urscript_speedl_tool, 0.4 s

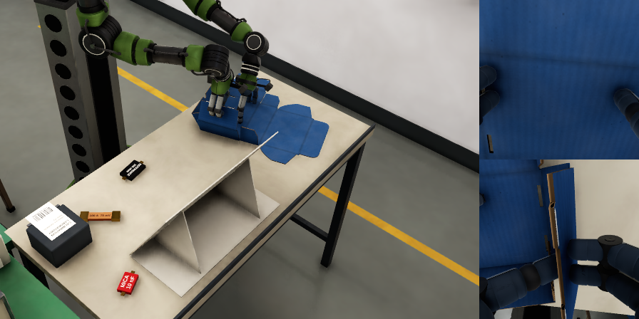R -5 1105 1366, -3 100 -8, -33 -8 -94, 0, tips 0 -3 127, 12 14 129, -12 14 129. L 86 1194 1496, 1 100 0, -34 0 -94, 101, tips 0 58 145, 12 -61 146, -12 -60 145. Base. Camera 2012, 4 69 72, 100 -5 0

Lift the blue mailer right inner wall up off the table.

speedl(in_tool([0.000, -0.037, -0.003, -0.03, 0.01, 0.01]), a=5) # right
rq_move(255) # right
set_thumb([0.000, 0.000, 0.000]) # right
set_index([0.000, 0.000, 0.000]) # right
set_middle([0.000, 0.000, 0.000]) # right
speedl(in_tool([0.000, 0.000, 0.000, 0.00, 0.00, 0.00]), a=5) # left
rq_move(55) # left
set_thumb([0.000, 0.000, 0.000]) # left
set_index([0.000, 0.000, 0.000]) # left
set_middle([0.000, 0.000, 0.000]) # left
set_base([0.000, 0.000, 0.000])
